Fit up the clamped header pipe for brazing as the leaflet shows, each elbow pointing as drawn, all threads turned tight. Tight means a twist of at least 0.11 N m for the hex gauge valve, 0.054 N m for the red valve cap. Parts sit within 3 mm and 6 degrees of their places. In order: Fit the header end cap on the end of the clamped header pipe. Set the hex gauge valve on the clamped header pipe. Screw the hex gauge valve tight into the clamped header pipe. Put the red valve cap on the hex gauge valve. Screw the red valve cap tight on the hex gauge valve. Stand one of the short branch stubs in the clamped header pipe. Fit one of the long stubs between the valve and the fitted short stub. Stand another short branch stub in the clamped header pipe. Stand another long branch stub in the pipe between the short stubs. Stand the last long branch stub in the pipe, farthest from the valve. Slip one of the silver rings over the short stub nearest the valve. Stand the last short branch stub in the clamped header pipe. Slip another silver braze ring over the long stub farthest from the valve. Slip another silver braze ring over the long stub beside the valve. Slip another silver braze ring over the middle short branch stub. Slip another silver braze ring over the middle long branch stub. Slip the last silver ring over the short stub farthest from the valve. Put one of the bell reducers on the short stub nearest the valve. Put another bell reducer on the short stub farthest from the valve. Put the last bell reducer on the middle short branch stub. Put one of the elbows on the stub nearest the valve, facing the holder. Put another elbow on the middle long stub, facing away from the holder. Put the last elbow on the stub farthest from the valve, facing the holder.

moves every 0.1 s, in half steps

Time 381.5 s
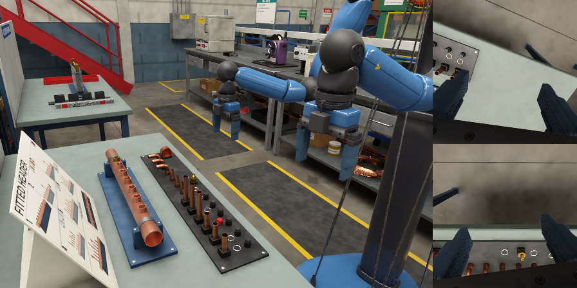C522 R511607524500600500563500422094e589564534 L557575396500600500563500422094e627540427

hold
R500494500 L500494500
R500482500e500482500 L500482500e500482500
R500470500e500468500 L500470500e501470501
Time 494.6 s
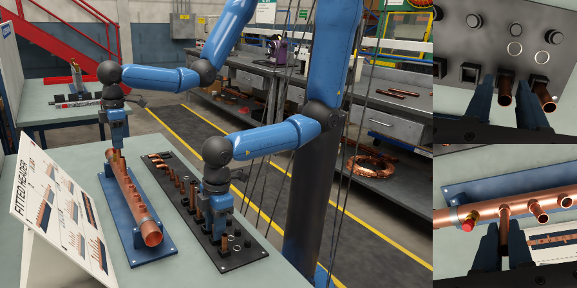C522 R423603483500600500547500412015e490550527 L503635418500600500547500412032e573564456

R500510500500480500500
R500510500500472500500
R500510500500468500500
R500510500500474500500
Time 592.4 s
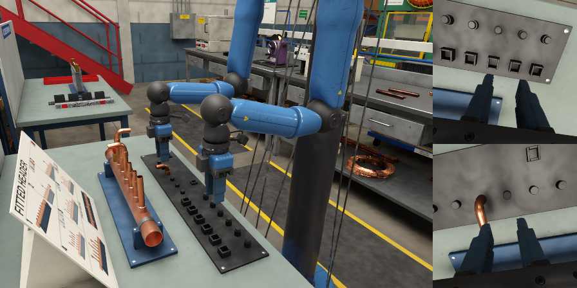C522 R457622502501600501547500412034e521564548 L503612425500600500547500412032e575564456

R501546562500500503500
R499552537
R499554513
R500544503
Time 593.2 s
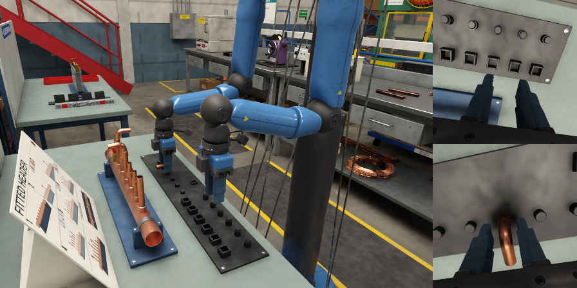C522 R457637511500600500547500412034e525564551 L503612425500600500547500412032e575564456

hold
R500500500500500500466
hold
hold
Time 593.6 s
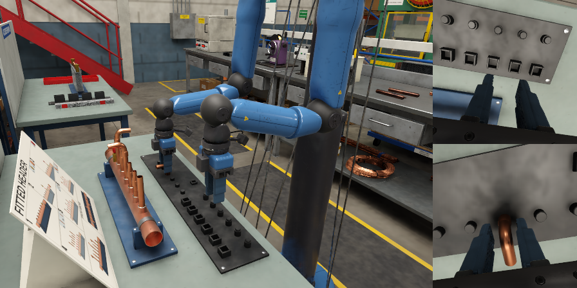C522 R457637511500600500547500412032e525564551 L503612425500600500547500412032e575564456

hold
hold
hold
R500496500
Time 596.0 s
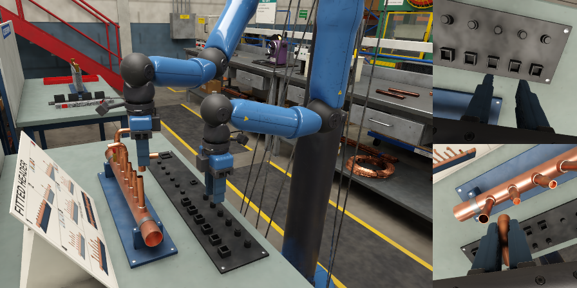C522 R457590429500600500471499596015e498538499 L503612425500600500547500412032e575564456

R500488452499450499500
R500500473499470499500
R501502490
R500500497499498501500
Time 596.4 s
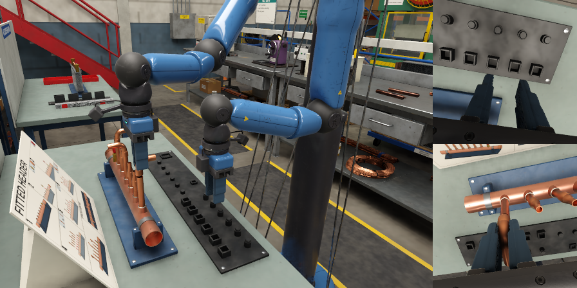C522 R457590423500600500453500588015e496531493 L503612425500600500547500412032e575564456

hold
hold
hold
R500502503
R500506503
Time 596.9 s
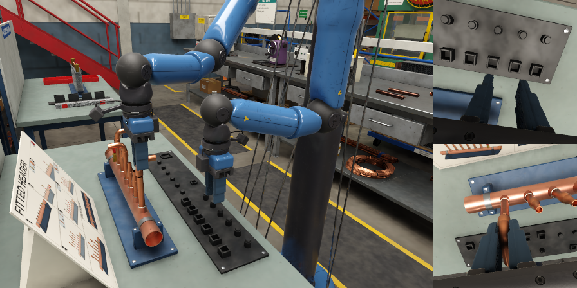C522 R457590423500600500453500588015e496531493 L503612425500600500547500412032e575564456

R500510503
R501510501
R501510501499500501500
R500508500497500503500
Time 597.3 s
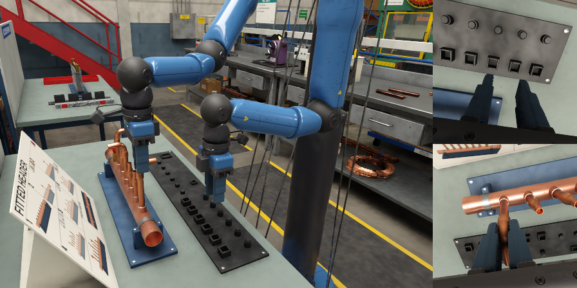C522 R457593424499600500453500589015e496532494 L503612425500600500547500412032e575564456

R501508501498500506500
R501508501498500506500
R501506501498500506500
hold
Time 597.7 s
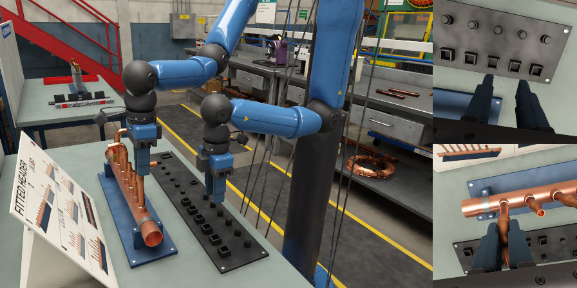C522 R457594424495600498453500588015e498535495 L503612425500600500547500412032e575564456

R500500500500500500500
hold
hold
R500500500500500500509
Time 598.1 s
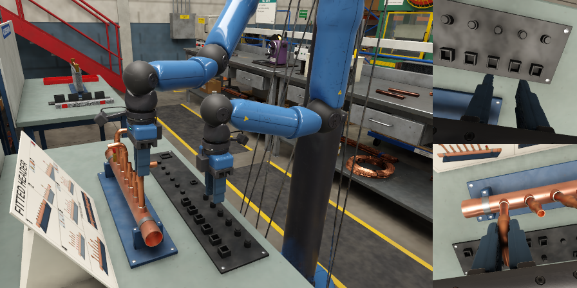C522 R457594424495600498453500588015e498535495 L503612425500600500547500412032e575564456

hold
hold
hold
hold
R501500501500500500509
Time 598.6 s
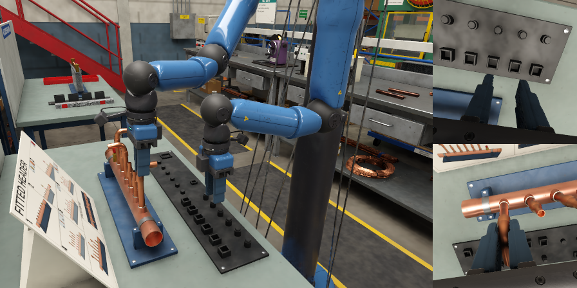C522 R457594424495600498453500588016e498535495 L503612425500600500547500412032e575564456

hold
hold
hold
R500500500500500500516
hold
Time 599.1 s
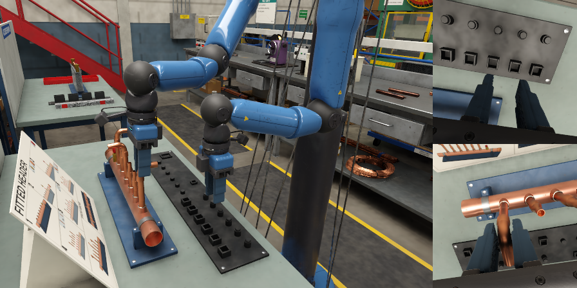C522 R457595424495600498453500588030e498535496 L503612425500600500547500412032e575564456

hold
hold
R500490500
R500478500
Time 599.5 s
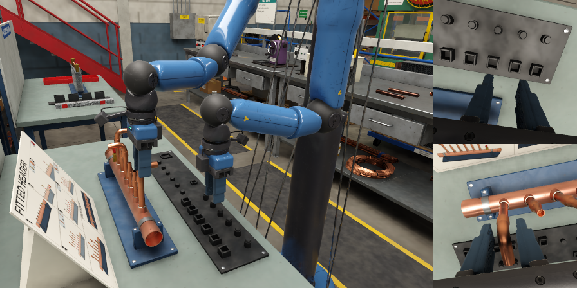C522 R457594424495600498453500588032e498535495 L503612425500600500547500412032e575564456

R509464505
R522450511
R538456526
R552478547501500499500
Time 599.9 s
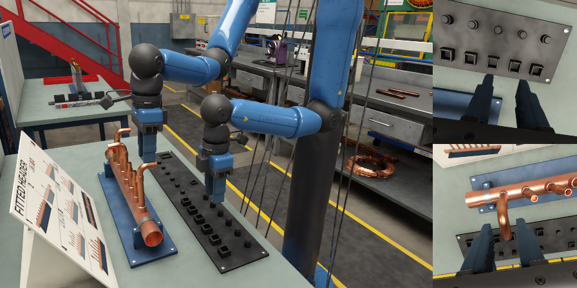C522 R462585426495600497453500588032e501539498 L503612425500600500547500412032e575564456

R553504566503500497500
R544522580502500494500
R531538586
R516548587503500497500
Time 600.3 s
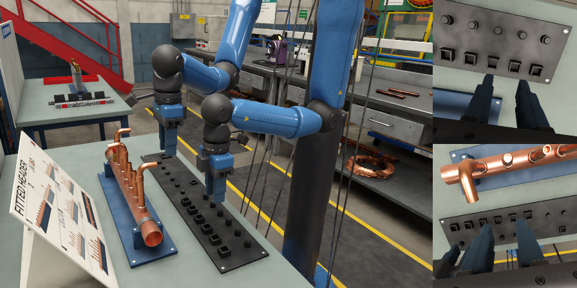C522 R471587440497600498453501589032e508551512 L503612425500600500547500412032e575564456

R509558580503500497500
R505568569503500497500
R501572549503500497500
R500568530
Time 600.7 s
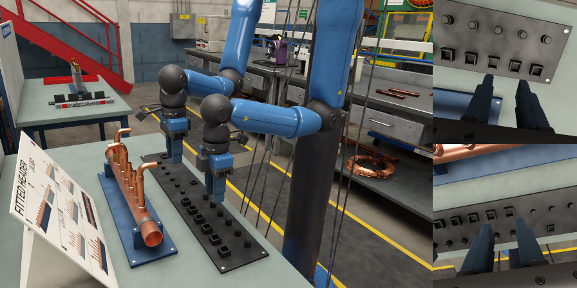C522 R473603458500600500453500589032e513558526 L503612425500600500547500412032e575564456

R499554516
R500534506
R501518501
hold
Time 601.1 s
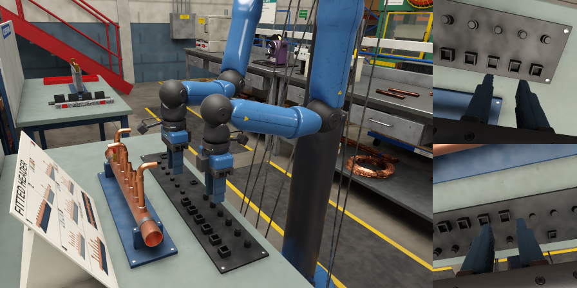C522 R473611460500600500454500589032e514559528 L503612425500600500547500412032e575564456

R500500500
hold
hold
hold
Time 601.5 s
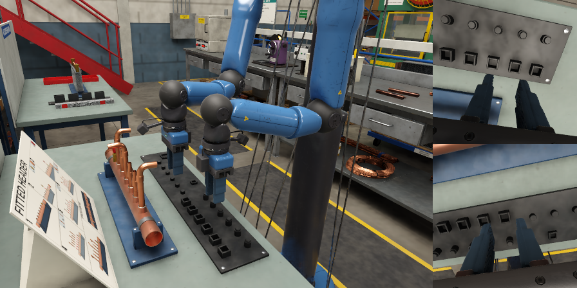C522 R473612460500600500453500589032e514559528 L503612425500600500547500412032e575564456

hold
hold
hold
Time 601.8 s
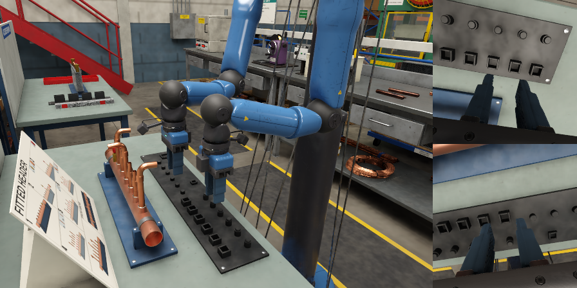C522 R473612460500600500453500589032e514559528 L503612425500600500547500412032e575564456

hold
hold
hold
hold
hold
hold
hold
R500500500
done
